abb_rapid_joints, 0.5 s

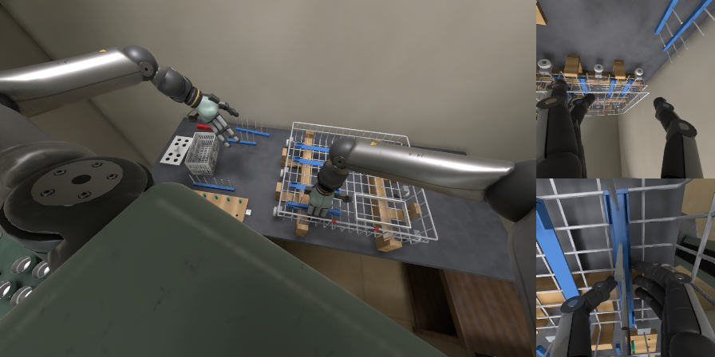R joints 87 4 -112 92 -68 -2 -23, 436 35 88, -4 0 -100, -93 -37 3, 25, tips 0 -22 145, 23 20 147, 0 21 146, -23 20 147. L joints 70 98 -77 110 -47 20 -40, 491 435 273, 46 -46 -76, 82 55 16, 89, tips 0 52 150, 23 -87 141, 0 -54 151, -23 -81 145. Torso joints 854. Base. Camera 113 40 736, 45 28 -85, 54 -84 0
T_ROB_R: MoveAbsJ [86.5,3.6,-111.6,92.3,-68.0,-2.3,-23.0], vmax, fine, tool0;
T_ROB_R: g_MoveTo 25.0;
T_ROB_R: Set_thumb [0.0,-22.1,144.9];
T_ROB_R: Set_index [23.0,20.3,146.6];
T_ROB_R: Set_middle [0.0,20.6,146.3];
T_ROB_R: Set_ring [-23.0,20.4,146.5];
T_ROB_L: MoveAbsJ [70.2,97.5,-77.1,110.4,-46.7,20.2,-39.6], vmax, fine, tool0;
T_ROB_L: g_MoveTo 88.8;
T_ROB_L: Set_thumb [0.0,52.4,150.3];
T_ROB_L: Set_index [23.0,-86.6,141.5];
T_ROB_L: Set_middle [0.0,-54.1,151.1];
T_ROB_L: Set_ring [-23.0,-81.4,144.7];
Set_torso [853.6];
Set_base [0.0,0.0,0.0];

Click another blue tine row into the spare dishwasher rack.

T_ROB_R: Set_thumb [0.0,-22.0,144.9];
T_ROB_R: Set_index [23.0,21.1,146.4];
T_ROB_R: Set_middle [0.0,20.4,146.3];
T_ROB_R: Set_ring [-23.0,20.6,146.6];
T_ROB_L: g_MoveTo 126.1;
T_ROB_L: Set_thumb [0.0,75.4,144.3];
T_ROB_L: Set_index [23.0,-73.5,146.0];
T_ROB_L: Set_middle [0.0,-73.9,146.0];
T_ROB_L: Set_ring [-23.0,-74.0,146.7];
Set_base [-0.1,0.1,0.0];
